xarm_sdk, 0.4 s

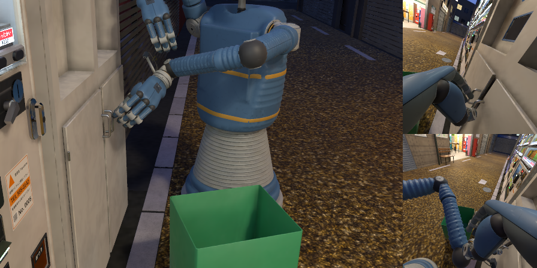R 542 72 1063, -36 7 -93, 57 80 -16, 41, tips 26 41 198, 37 108 200, 7 108 200, -22 108 194. L 786 40 796, 66 -43 -62, -55 -84 0, 32, tips 26 -46 198, 37 -104 199, 7 -104 199, -22 -105 194. Camera 1699 1447 1355, -65 -66 -36, -72 69 3
right.set_servo_cartesian([542.0, 72.0, 1063.3, -170.3, -19.3, 141.3])
right.set_gripper_position(226)
right.move_thumb(26.1, 41.4, 198.1)
right.move_index(36.9, 108.2, 200.1)
right.move_middle(7.0, 108.1, 199.7)
right.move_ring(-21.8, 108.4, 193.7)
left.set_servo_cartesian([786.1, 40.0, 795.7, -179.8, -52.0, -33.2])
left.set_gripper_position(178)
left.move_thumb(26.4, -45.8, 197.8)
left.move_index(36.8, -103.9, 199.4)
left.move_middle(7.3, -103.8, 199.3)
left.move_ring(-21.8, -104.7, 193.7)

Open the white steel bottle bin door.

right.set_servo_cartesian([541.4, 71.8, 1063.8, -170.3, -19.4, 141.2])
right.set_gripper_position(229)
right.move_index(36.8, 108.4, 199.9)
right.move_middle(7.1, 108.4, 199.8)
left.set_servo_cartesian([807.2, 25.9, 776.5, -179.6, -52.2, -33.2])
left.move_thumb(25.9, -46.1, 197.7)
left.move_index(36.7, -104.1, 199.7)
left.move_middle(7.3, -103.6, 199.7)
